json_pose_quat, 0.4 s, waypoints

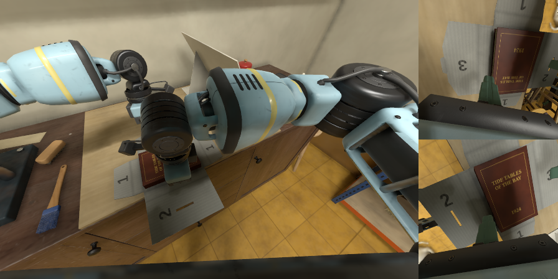R 404 72 76, 19 8 -98, 95 23 20, 0. L 544 170 79, -20 -8 -98, -95 -22 21, 0. Base. Head -2 48. Camera 206 -3 419, 67 -2 -74, -4 -100 0
{"right": {"position": [0.404, 0.072, 0.076], "rotation": [0.050, 0.614, 0.782, 0.091], "gripper": 0.000}, "left": {"position": [0.544, 0.170, 0.079], "rotation": [0.093, 0.779, -0.617, -0.054], "gripper": 0.000}, "base": [0.000, 0.000, 0.000], "head": [-0.036, 0.836]}

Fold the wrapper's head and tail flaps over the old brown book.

{"right": {"position": [0.479, 0.017, 0.081], "rotation": [0.027, 0.807, 0.587, 0.057]}, "left": {"position": [0.487, 0.234, 0.083], "rotation": [0.058, 0.586, -0.808, -0.031]}, "head": [-0.037, 0.836]}
